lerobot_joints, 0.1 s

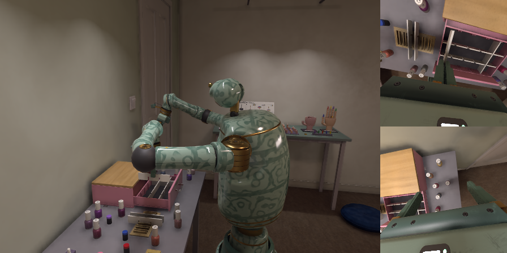R joints 94 58 -60 105 118 -119 -102, 558 -316 267, 38 4 -92, 9 -100 -1, 110. L joints 102 26 -86 108 131 -117 -58, 453 74 171, 0 1 -100, 1 -100 -1, 3. Torso joints 252. Base. Camera 97 1113 661, 17 -96 -23, -98 -18 1
{"right_j1.pos": 94.0, "right_j2.pos": 58.5, "right_j3.pos": -59.5, "right_j4.pos": 105.4, "right_j5.pos": 118.4, "right_j6.pos": -118.9, "right_j7.pos": -102.0, "right_grip.pos": 100, "left_j1.pos": 102.4, "left_j2.pos": 25.9, "left_j3.pos": -85.7, "left_j4.pos": 107.8, "left_j5.pos": 131.5, "left_j6.pos": -116.8, "left_j7.pos": -58.3, "left_grip.pos": 3, "t1.pos": 251.7, "forward.pos": 0.0, "left.pos": 0.0, "turn_left.pos": 0.0}

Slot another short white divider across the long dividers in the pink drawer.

{"right_j1.pos": 94.0, "right_j2.pos": 58.5, "right_j3.pos": -59.5, "right_j4.pos": 105.4, "right_j5.pos": 118.4, "right_j6.pos": -118.9, "right_j7.pos": -102.0, "right_grip.pos": 100, "left_j1.pos": 103.4, "left_j2.pos": 15.9, "left_j3.pos": -86.3, "left_j4.pos": 100.4, "left_j5.pos": 131.1, "left_j6.pos": -115.6, "left_j7.pos": -56.3, "left_grip.pos": 0, "t1.pos": 251.7, "forward.pos": -0.1, "left.pos": 0.1, "turn_left.pos": 0.0}
